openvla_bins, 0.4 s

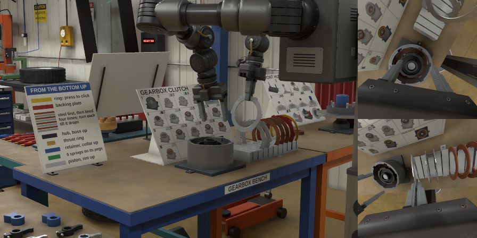R 262 -80 1889, -15 99 1, 70 9 71, 2. L 126 -5 1767, 20 93 30, 85 -1 -53, 74. Camera 1268, 0 -99 -16

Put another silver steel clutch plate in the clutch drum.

120 116 118 89 122 166 0 140 92 134 144 100 94 171
